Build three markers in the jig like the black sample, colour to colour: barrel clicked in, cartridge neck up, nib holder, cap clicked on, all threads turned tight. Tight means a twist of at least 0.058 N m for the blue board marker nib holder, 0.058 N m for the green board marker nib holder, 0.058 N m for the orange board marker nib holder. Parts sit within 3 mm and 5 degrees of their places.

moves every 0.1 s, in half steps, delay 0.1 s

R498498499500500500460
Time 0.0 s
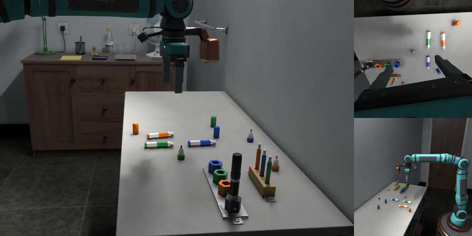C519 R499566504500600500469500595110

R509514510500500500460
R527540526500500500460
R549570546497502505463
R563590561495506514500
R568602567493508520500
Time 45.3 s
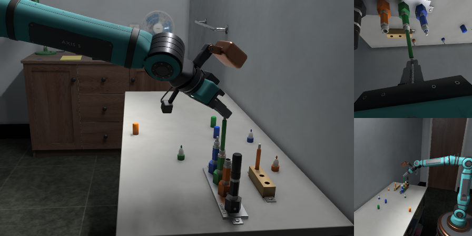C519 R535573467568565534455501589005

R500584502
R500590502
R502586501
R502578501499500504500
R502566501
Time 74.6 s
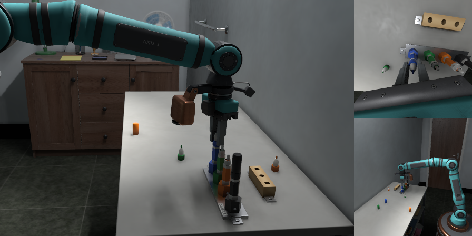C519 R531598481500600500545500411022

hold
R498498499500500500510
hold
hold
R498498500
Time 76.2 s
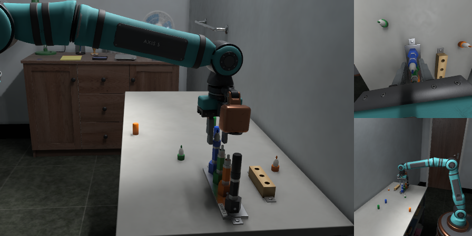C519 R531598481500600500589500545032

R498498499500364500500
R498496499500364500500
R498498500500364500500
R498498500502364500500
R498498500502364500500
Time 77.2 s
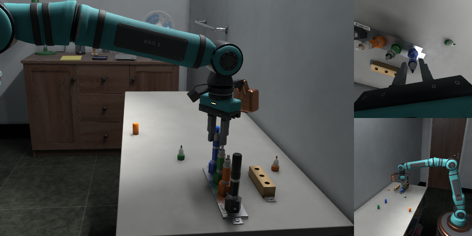C519 R531598481500600499426500567032

R500496498502364500500
R498498499500364500500
R498498500500364500500
R498498500500364500500
R498498500500364500500
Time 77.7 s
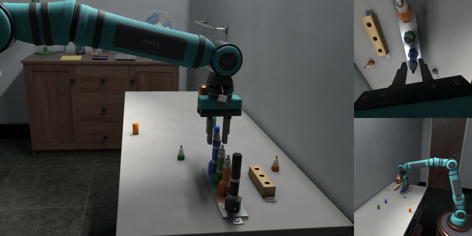C519 R531598481500600500407500463032

R498498500500364500500
R498498500500364500500
R498496500498364500500
R500498498498374500500
R498498500498414500500
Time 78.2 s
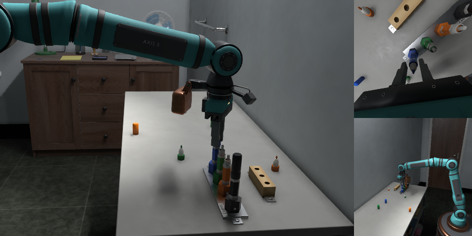C519 R531598481500600500482500402032

R498498500
R498496500500488500500
hold
hold
R498498499500500500484
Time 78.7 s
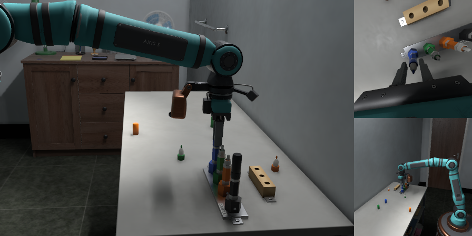C519 R531598481500600500501500400032

hold
hold
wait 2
R498498499500528500500
R498498499500572500500
R498498499500610500500
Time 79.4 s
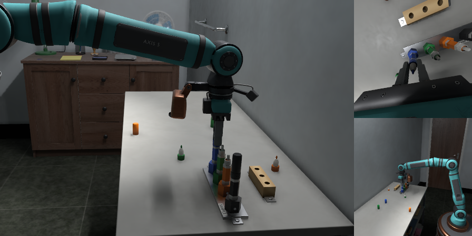C519 R531598481500600500498500400022

R498498499500630500500
R498498499500634500500
R498498499500636500500
R498498499500636500500
R498498500500636500500
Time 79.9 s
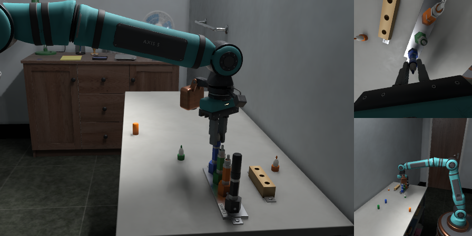C519 R531598481500600500420500440022

R498498500500636500500
R498498500500636500500
R498498500500636500500
R498498499500636500500
R498498499500636500500
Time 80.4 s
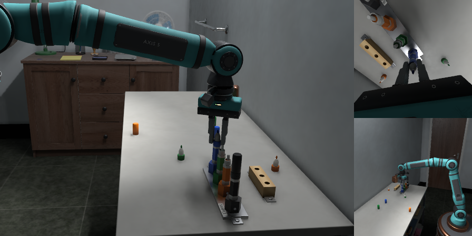C519 R531598481500600500407500537022

R498498499500636500500
R498498500500636500500
R498498500500636500500
R498498500500636500500
R498498500500636500500
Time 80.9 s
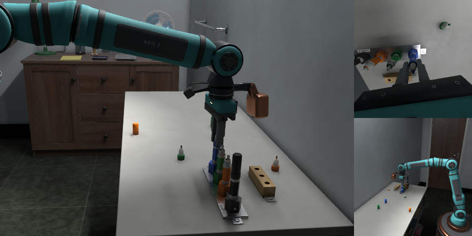C519 R531598481500600500483500599022

R498498500500636500500
R498498500498636500500
R498498500498636500500
R498498500500636500500
R498498499500636500500
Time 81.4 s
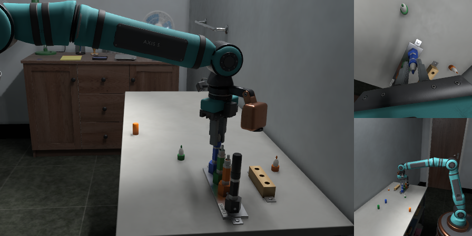C519 R531598481500600500575500566022

R498498499500636500500
R498498499500636500500
R498498500500636500500
R498498500500636502500
R500498500500636502500
